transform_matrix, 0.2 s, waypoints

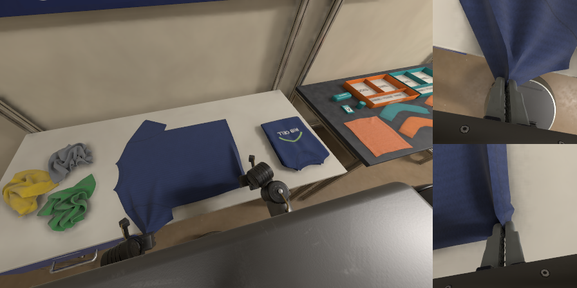R 376 -233 865, 25 1 -97, 2 -100 0, 4. L 257 241 865, 33 0 -94, 2 -100 0, 4. Base. Head -14 54. Camera 130 -18 1600, 56 -14 -82, -25 -97 0
right matrix: 0.968 0.017 0.252 0.376 0.016 -1.000 0.006 -0.233 0.252 -0.002 -0.968 0.865; gripper: 0.004
left matrix: 0.944 0.017 0.330 0.257 0.017 -1.000 0.004 0.241 0.330 0.002 -0.944 0.865; gripper: 0.004
base: 0.000 0.000 0.000
head: -0.249 0.948

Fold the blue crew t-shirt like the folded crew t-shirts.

right matrix: 0.966 0.017 0.259 0.371 0.016 -1.000 0.006 -0.233 0.259 -0.002 -0.966 0.867; gripper: 0.000
left matrix: 0.942 0.017 0.337 0.252 0.017 -1.000 0.004 0.241 0.337 0.002 -0.942 0.867; gripper: 0.001
base: -0.042 0.000 0.001
